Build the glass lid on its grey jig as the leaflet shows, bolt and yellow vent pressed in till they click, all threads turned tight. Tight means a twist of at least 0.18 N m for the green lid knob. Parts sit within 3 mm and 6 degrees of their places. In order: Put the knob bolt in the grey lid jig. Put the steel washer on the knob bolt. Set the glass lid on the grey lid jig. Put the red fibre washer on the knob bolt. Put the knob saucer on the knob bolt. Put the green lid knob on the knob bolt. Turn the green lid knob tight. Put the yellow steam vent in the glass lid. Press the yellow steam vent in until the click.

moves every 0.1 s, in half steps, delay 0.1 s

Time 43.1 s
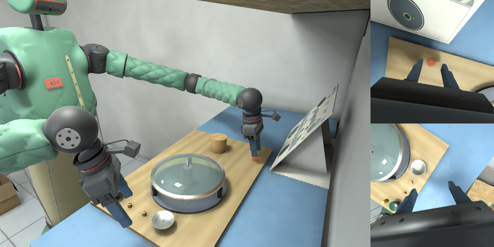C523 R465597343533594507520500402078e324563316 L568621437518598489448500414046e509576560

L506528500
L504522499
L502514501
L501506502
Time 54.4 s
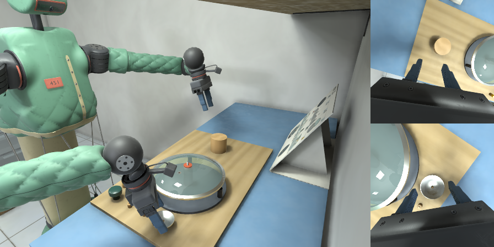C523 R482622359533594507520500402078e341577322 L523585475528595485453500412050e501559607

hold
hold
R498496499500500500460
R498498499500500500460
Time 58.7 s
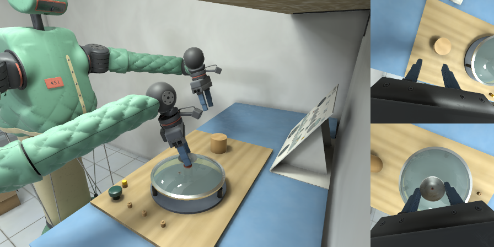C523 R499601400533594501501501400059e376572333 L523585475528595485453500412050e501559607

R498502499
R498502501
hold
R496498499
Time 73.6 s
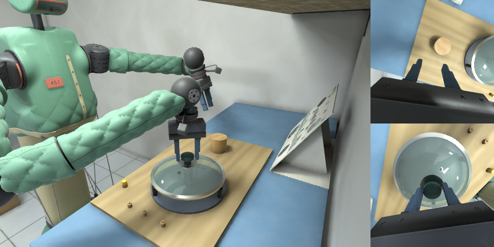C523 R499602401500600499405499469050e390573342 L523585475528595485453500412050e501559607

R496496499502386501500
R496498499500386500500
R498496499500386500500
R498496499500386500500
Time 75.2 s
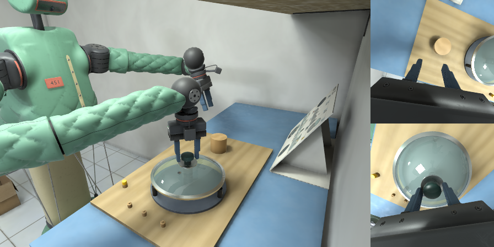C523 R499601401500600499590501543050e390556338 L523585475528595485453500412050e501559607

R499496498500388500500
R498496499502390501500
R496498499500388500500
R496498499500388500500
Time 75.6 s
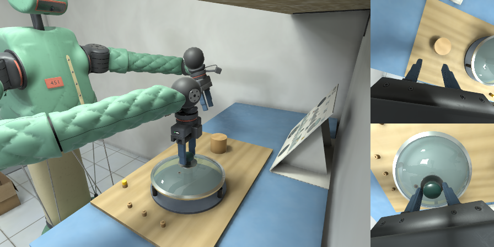C523 R499602401500600500531500595050e389553337 L523585475528595485453500412050e501559607

R498496499500394500500
R498496501500428500500
R498496501500470500500
hold
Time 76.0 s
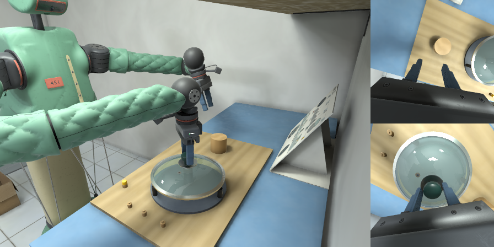C523 R499601401500600500470500595050e389552337 L523585475528595485453500412050e501559607

hold
R496500499500504500481
R496500499500516500500
R496498499500552500500
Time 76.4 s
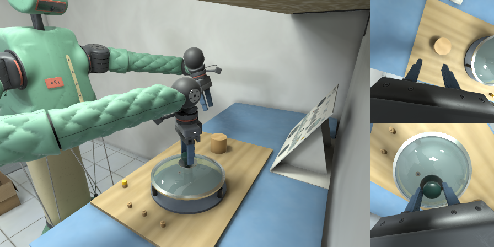C523 R499602401500600500472500596050e389552337 L523585475528595485453500412050e501559607

R498496499500588500500
R498496499500608500500
R498496499498614499500
R498496499498614499500
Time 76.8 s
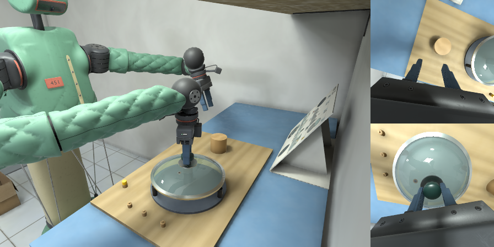C523 R499602401500600500534500594040e390554337 L523585475528595485453500412050e501559607

R498496499501614498500
R496496499498612499500
R496496499498614499500
R496496499500614500500
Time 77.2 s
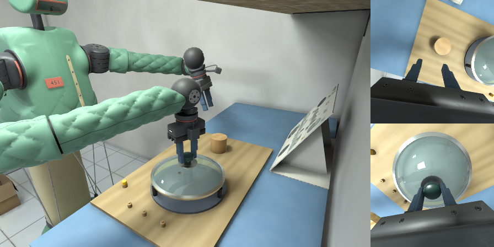C523 R499602401500600500592500540040e389557338 L523585476528595485453500412050e501559607

R496496499500612500500
R496496499500614500500
R496496499500614500500e513528514
R496496499500612500500
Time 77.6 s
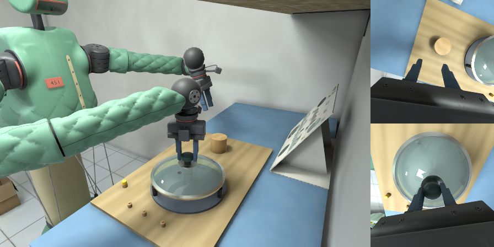C523 R499602401500600500592500461040e389561338 L523585476528595485453500412050e501559607

R496496499500614500500
R496496499500614500500
R496496499500612500500
R496496499500612500500
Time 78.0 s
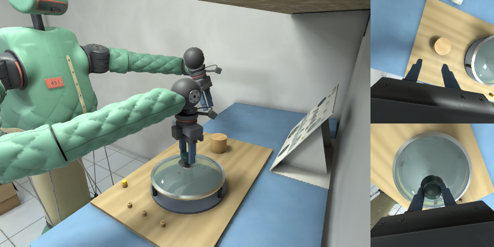C523 R499602401500600500534500406040e389565339 L523585476528595485453500412050e501559607

R496496499500612500500
R496496499500614500500
R496496499500612500500
R496496501500612500500
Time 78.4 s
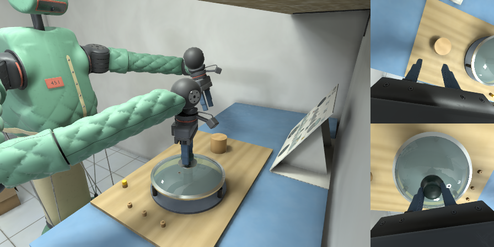C523 R499602400500600500454500411040e390569340 L523585476528595485453500412050e501559607

R496496501498612499500
R496496501500614500500
R496496499500614500500
R496496499500614500500
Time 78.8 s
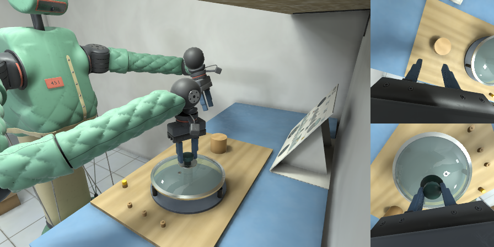C523 R499602400500600500404500472040e390574342 L523585475528595485453500412050e501559607

R496496499500614500500e510538522
R498496501500614500500
R498496501500606500500
R498496501501568498500
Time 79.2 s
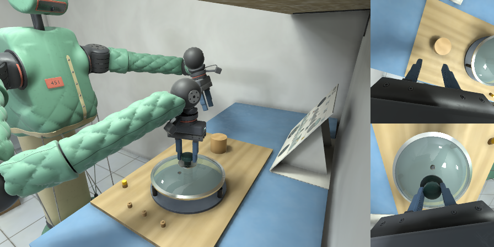C523 R499602400500600499414500551040e391581345 L523585475528595485453500412050e501559607

hold
R498496499500504500500
hold
R498494499500498500510
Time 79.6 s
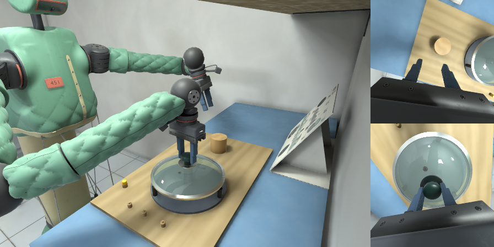C523 R499602400499600499426500567040e391582346 L523585475528595485453500412050e501559607

R498494499501496498500e504490499
R498494499501486498500e505470491
R496496499500452500500e504458487
R496498499500414500500
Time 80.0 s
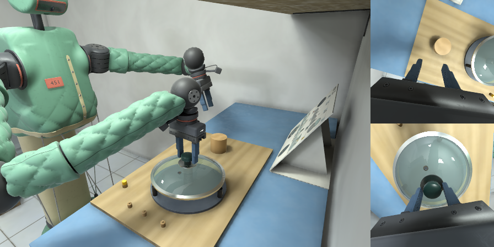C523 R499602400500600499421500561050e390576343 L523585475528595485453500412050e501559607

R496498501500392500500
R498498501500388500500
R498496499500388500500
R498496499500388500500
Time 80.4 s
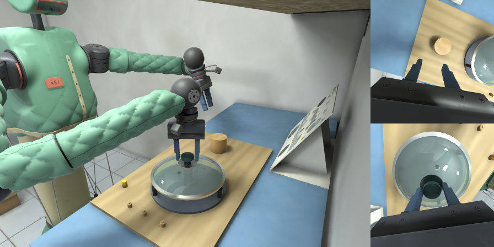C523 R499602401500600499401500489050e390570341 L523585475528595485453500412050e501559607

R496496499500388500500
R496496499502388501500
R496498499502386501500
R498496499500386500500
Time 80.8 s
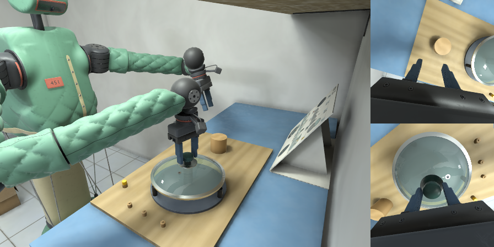C523 R499602400500600500440500420050e390565339 L523585475528595485453500412050e501559607

R498498501500386500500
R498496501500388500500
R498496499500388500500
R496496499500386500500
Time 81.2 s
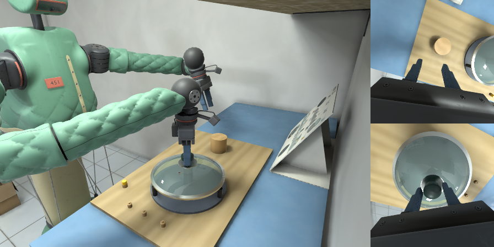C523 R499602401500600499518499402050e390561339 L523585475528595485453500412050e501559607

R496496499502388501500
R496496499502386501500
R498498499500386500500
R498498499500386500500
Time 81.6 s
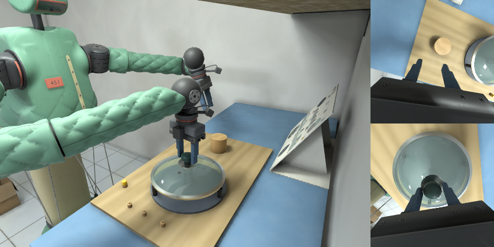C523 R499602400500600500584500446050e390558338 L523585475528595485453500412050e501559607

R498498499500388500500
R496496499500388500500
R496496499500386500500
R496496499502388501500
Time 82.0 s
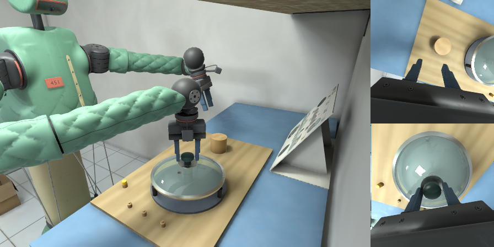C523 R499602401500600499597500524050e389555337 L523585475528595485453500412050e501559607

R498498499502386501500
R498496499500388500500
R498496501500388500500
R498496501500386500500
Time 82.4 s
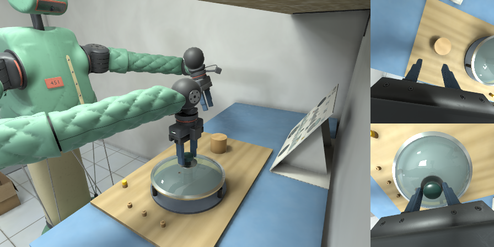C523 R499602400500600500549500587050e390552337 L523585475528595485453500412050e501559607

R496498499500386500500
R496498499500390500500
R498496499500428500500
R498496499
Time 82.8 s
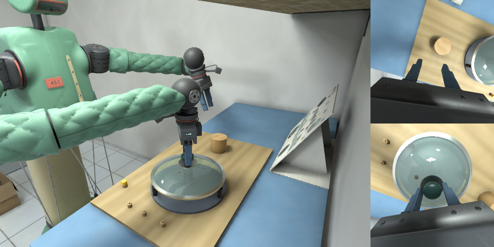C523 R499602401500600500473500596050e389551337 L523585475528595485453500412050e501559607

hold
R496498499500500500500
hold
R498496499500500500481
R498496501500504500500
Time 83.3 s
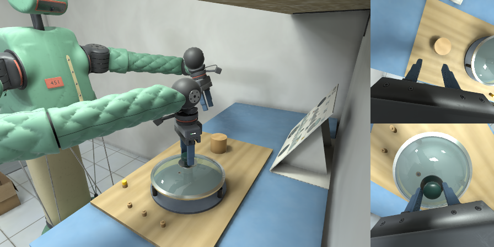C523 R499602400500600500467500594050e390550337 L523585475528595485453500412050e501559607

R498498501500512500500
R496500499500548500500
R496500499500586500500
R496500499501608498500
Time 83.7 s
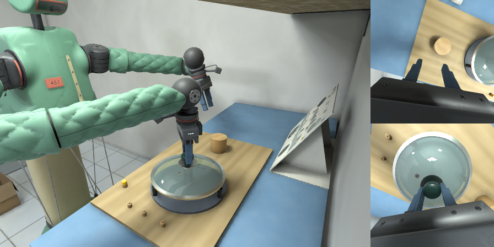C523 R499602401500600499500501600040e390551337 L523585476528595485453500412050e501559607

R496500499501612498500
R496500499500614500500
R496500499500614500500
R498498499500616500500
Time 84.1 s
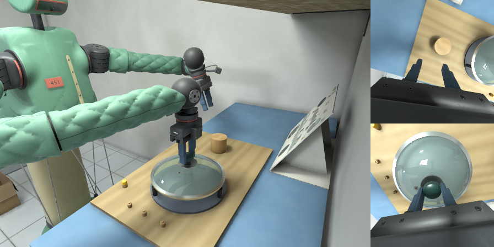C523 R499602400500600499572500569040e390554337 L523585476528595485453500412050e501559607

R496498499500616500500
R496498499500614500500
R496498499501614498500
R496498499498612499500
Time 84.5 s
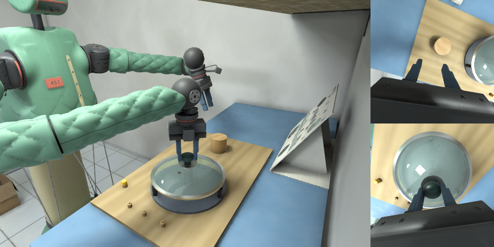C523 R499602400500600500600500494040e389557337 L523585475528595485453500412050e501559607

R498498499498614499500
R498498499500612500500
R498498499501614498500
R496498499499612498500
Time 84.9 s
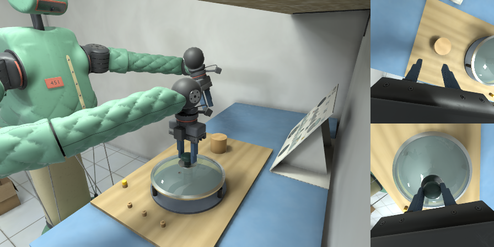C523 R499602400500600500564500423040e390560338 L523585475528595485453500412050e501559607

R496498499498614499500
R498498499500612500500
R498498499498614499500
R498498499498612499500
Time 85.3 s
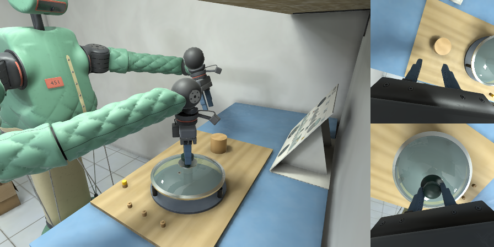C523 R499602401499600500486500401040e390563339 L523585476528595485453500412050e501559607

R498498499498612499500
R496498499498614499500
R496498499498612499500
R496498499498612499500
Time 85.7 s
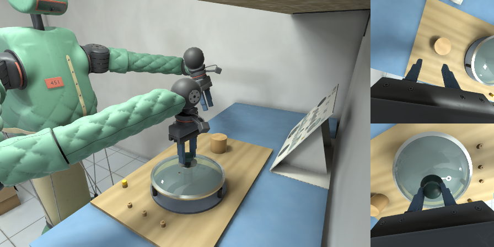C523 R499602401500600500419500442040e390568340 L523585475528595485453500412050e501559607

R496498499498614499500
R496498499500614500500
R496498499500614500500
R496498499500612500500
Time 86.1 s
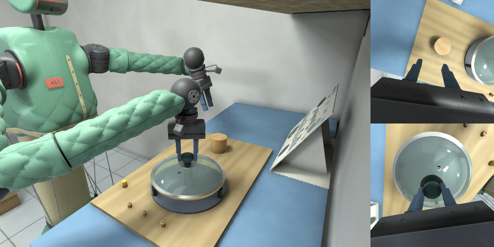C523 R499602401500600499402500520040e390572342 L523585476528595485453500412050e501559607

R496498499500608500500
R496498499500572500500
R496498499500530500500
hold
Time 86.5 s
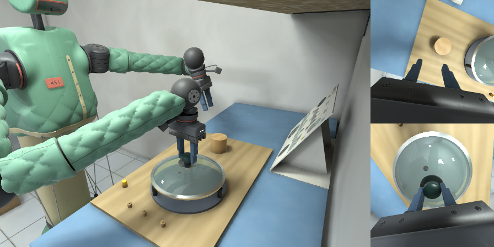C523 R499602401500600499426500567040e390576343 L523585476528595485453500412050e501559607

hold
R496498499500494500510
R496498499500484500500
R496498499500448500500
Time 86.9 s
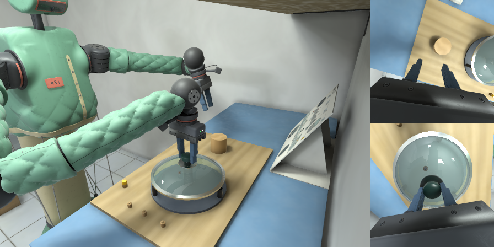C523 R499602400500600499423500564050e390576343 L523585475528595485453500412050e501559607

R498496501500410500500
R498496501500390500500
R498496499500384500500
R498498499500386500500
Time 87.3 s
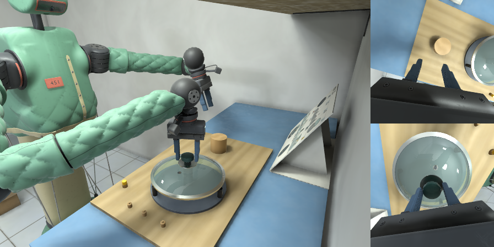C523 R499602401500600499400500496050e390571341 L523585475528595485453500412050e501559607

R498496499500388500500
R496496499500388500500
R496496499500386500500
R498496499500386500500
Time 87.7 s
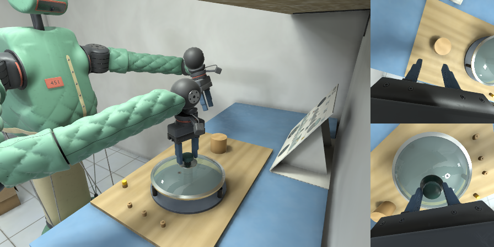C523 R499602400500600499435500424050e389566339 L523585475528595485453500412050e501559607

R498496501502388501500
R498498501502388501500
R498496499500388500500
R496496499500388500500
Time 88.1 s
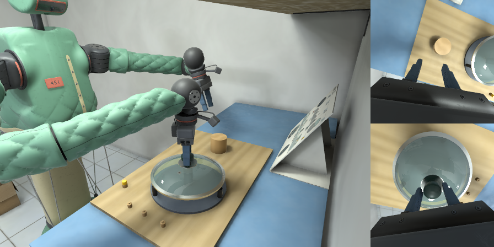C523 R499602401500600500511500401050e390562339 L523585475528595485453500412050e501559607

R496496499500388500500
R498498499500388500500
R498498499500384500500
R496496499500386500500
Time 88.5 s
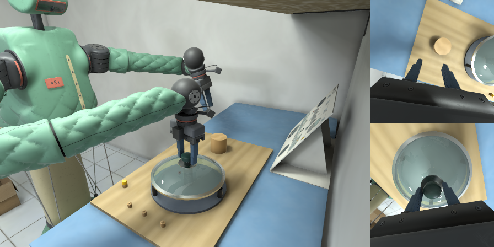C523 R499602401500600499580500440050e390558338 L523585475528595485453500412050e501559607

R496496499500386500500
R498496499500386500500
R498496499502386501500
R496498499502388501500
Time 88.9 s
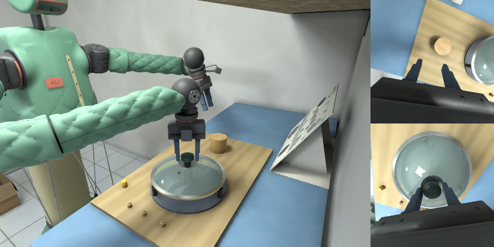C523 R499602401500600500598500518050e390555337 L523585475528595485453500412050e501559607

R496498499500388500500
R498498501500386500500
R498496501500386500500
R498496499500388500500
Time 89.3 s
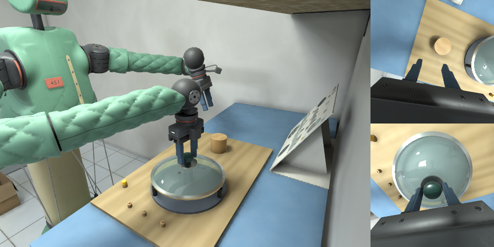C523 R499602401500600500553500585050e389553337 L523585475528595485453500412050e501559607

R496496499500388500500
R496498499500386500500
R498498499500392500500
R498496499500434500500
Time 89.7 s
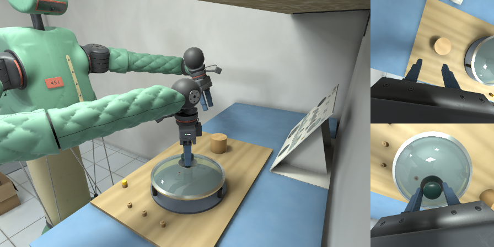C523 R499602400500600500476500597050e389551337 L523585475528595485453500412050e501559607

R498496501500474500500
hold
hold
R496498499500506500481
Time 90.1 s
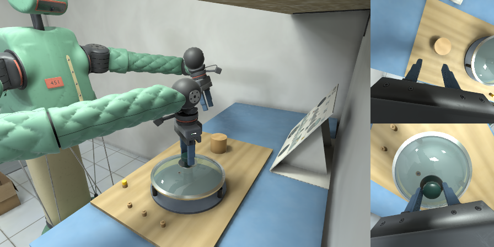C523 R499602401500600500465500594050e390550337 L523585475528595485453500412050e501559607

R496498499500516500500
R498498499500552500500
R498498499500588500500
R498498499500610500500
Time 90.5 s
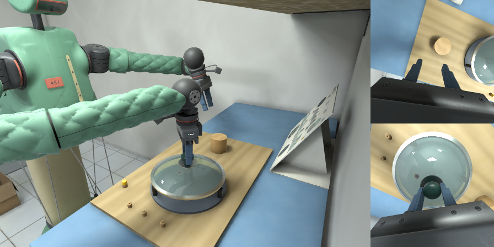C523 R499602401499600500499500600040e390551337 L523585475528595485453500412050e501559607

R498498499499614498500
R498498499499612498500
R498498499500614500500
R496498499500614500500
